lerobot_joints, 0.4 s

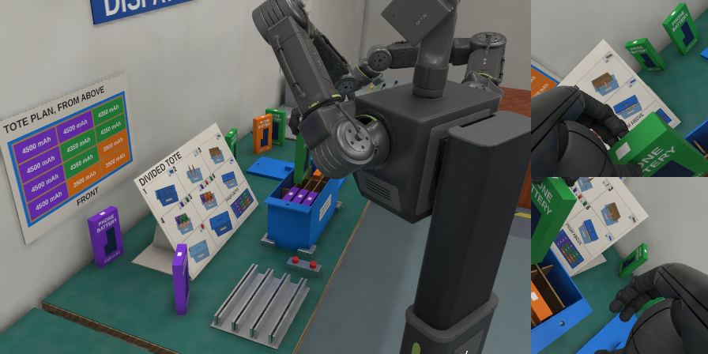R joints 121 65 -120 117 101 -45 -2, 483 -200 303, 0 1 -100, 65 76 1, 36, tips 12 15 105, 20 64 105, 5 64 106, -8 34 55, -18 32 50. L joints 135 1 -123 115 94 -72 133, 432 -9 303, 0 0 -100, -87 -50 0, 16, tips 13 -23 105, 20 -52 105, 6 -52 105, -8 -33 51, -17 -32 46. Torso joints 788. Base. Camera -526 841 839, 71 -53 -47, -59 -80 2
{"right_j1.pos": 120.5, "right_j2.pos": 64.6, "right_j3.pos": -120.3, "right_j4.pos": 116.6, "right_j5.pos": 101.5, "right_j6.pos": -45.0, "right_j7.pos": -2.0, "right_grip.pos": 45, "right_thumb_x.pos": 12.4, "right_thumb_y.pos": 14.8, "right_thumb_z.pos": 104.5, "right_index_x.pos": 19.8, "right_index_y.pos": 63.8, "right_index_z.pos": 105.4, "right_middle_x.pos": 5.1, "right_middle_y.pos": 63.5, "right_middle_z.pos": 105.6, "right_ring_x.pos": -8.0, "right_ring_y.pos": 33.7, "right_ring_z.pos": 55.2, "right_little_x.pos": -18.1, "right_little_y.pos": 32.4, "right_little_z.pos": 49.7, "left_j1.pos": 134.8, "left_j2.pos": 0.6, "left_j3.pos": -123.0, "left_j4.pos": 114.9, "left_j5.pos": 93.7, "left_j6.pos": -71.5, "left_j7.pos": 133.4, "left_grip.pos": 20, "left_thumb_x.pos": 12.6, "left_thumb_y.pos": -23.0, "left_thumb_z.pos": 104.5, "left_index_x.pos": 19.6, "left_index_y.pos": -52.2, "left_index_z.pos": 105.1, "left_middle_x.pos": 5.6, "left_middle_y.pos": -51.9, "left_middle_z.pos": 105.4, "left_ring_x.pos": -7.8, "left_ring_y.pos": -33.1, "left_ring_z.pos": 51.0, "left_little_x.pos": -17.0, "left_little_y.pos": -32.2, "left_little_z.pos": 45.9, "t1.pos": 788.4, "forward.pos": 0.0, "left.pos": 0.0, "turn_left.pos": 0.0}

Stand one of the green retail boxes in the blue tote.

{"right_j1.pos": 120.5, "right_j2.pos": 64.6, "right_j3.pos": -120.3, "right_j4.pos": 116.7, "right_j5.pos": 101.4, "right_j6.pos": -45.0, "right_j7.pos": -2.0, "right_grip.pos": 45, "right_thumb_x.pos": 12.5, "right_thumb_y.pos": 14.8, "right_thumb_z.pos": 104.5, "right_index_x.pos": 19.8, "right_index_y.pos": 63.8, "right_index_z.pos": 105.4, "right_middle_x.pos": 5.1, "right_middle_y.pos": 63.6, "right_middle_z.pos": 105.6, "right_ring_x.pos": -8.0, "right_ring_y.pos": 33.6, "right_ring_z.pos": 55.2, "right_little_x.pos": -18.0, "right_little_y.pos": 32.4, "right_little_z.pos": 49.8, "left_j1.pos": 131.4, "left_j2.pos": -0.6, "left_j3.pos": -125.3, "left_j4.pos": 115.4, "left_j5.pos": 89.9, "left_j6.pos": -69.4, "left_j7.pos": 136.4, "left_grip.pos": 2, "left_thumb_x.pos": 14.3, "left_thumb_y.pos": -43.4, "left_thumb_z.pos": 97.7, "left_index_x.pos": 18.0, "left_index_y.pos": -42.6, "left_index_z.pos": 101.6, "left_middle_x.pos": 5.0, "left_middle_y.pos": -41.5, "left_middle_z.pos": 101.0, "left_ring_x.pos": -8.0, "left_ring_y.pos": -33.3, "left_ring_z.pos": 51.5, "left_little_x.pos": -16.7, "left_little_y.pos": -32.9, "left_little_z.pos": 46.0, "t1.pos": 788.5, "forward.pos": 0.0, "left.pos": 0.0, "turn_left.pos": 0.0}
